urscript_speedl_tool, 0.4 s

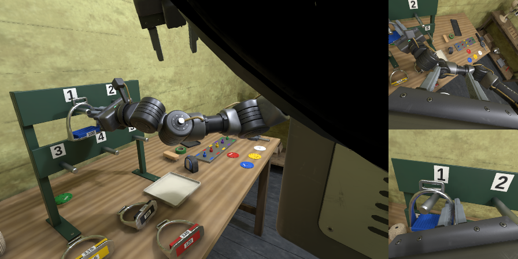R -310 134 584, -90 5 42, 39 -33 86, 9. L -36 -29 438, 3 73 69, 96 -21 18, 61. Base. Camera 1229, -1 32 95, 100 2 0

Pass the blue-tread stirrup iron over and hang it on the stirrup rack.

speedl(in_tool([-0.011, -0.001, 0.004, -0.02, 0.01, 0.00]), a=5) # right
rq_move(255) # right
speedl(in_tool([0.000, 0.000, 0.000, 0.00, 0.00, 0.00]), a=5) # left
rq_move(114) # left
set_base([0.000, 0.000, 0.000])
